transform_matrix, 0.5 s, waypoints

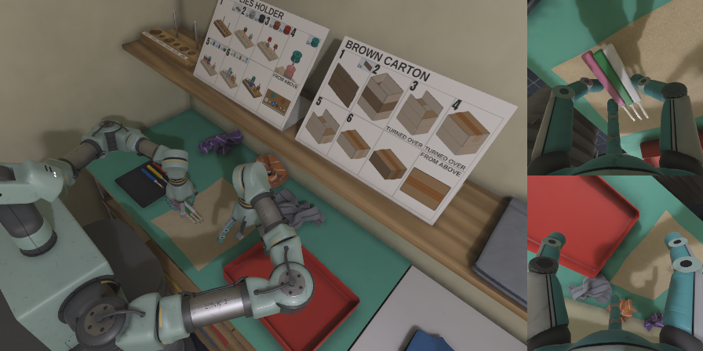R 468 -171 194, 0 0 -100, 0 100 0, 142, tips 0 -82 147, 71 41 147, -71 41 147. L 437 136 56, -1 0 -100, 100 2 -1, 40, tips 0 34 147, 20 -16 145, -19 -16 145. Base. Camera 47 -579 1043, 53 46 -71, 70 -71 6
right matrix: -1.000 0.000 -0.002 0.468 0.000 1.000 0.001 -0.171 0.002 0.001 -1.000 0.194; gripper: 0.142; thumb: 0.000 -0.082 0.147; index: 0.071 0.041 0.147; middle: -0.071 0.041 0.147
left matrix: -0.020 1.000 -0.006 0.437 1.000 0.020 0.003 0.136 0.003 -0.005 -1.000 0.056; gripper: 0.040; thumb: 0.000 0.034 0.147; index: 0.020 -0.016 0.145; middle: -0.019 -0.016 0.145
base: 0.000 0.000 0.000

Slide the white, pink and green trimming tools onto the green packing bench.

right matrix: -1.000 -0.001 -0.001 0.468 -0.001 1.000 0.001 -0.171 0.001 0.001 -1.000 0.194
left matrix: 0.009 1.000 -0.005 0.453 1.000 -0.009 0.002 0.070 0.002 -0.005 -1.000 0.035; gripper: 0.025; thumb: 0.000 0.020 0.143; index: 0.014 -0.008 0.142; middle: -0.014 -0.007 0.142
